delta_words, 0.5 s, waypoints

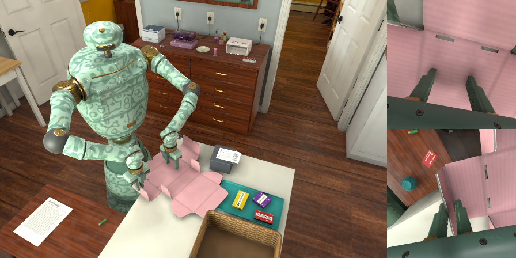R -260 1030 773, 0 100 -1, 66 0 75, 14. L -122 1074 946, 0 100 0, 76 0 -65, 54. Base. Camera 1088, -1 66 75, 100 1 0

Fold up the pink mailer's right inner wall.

R right 1 down 2 near 1 tipaway 0 close 14 L down 13 tipaway 0 open 1 B500500500
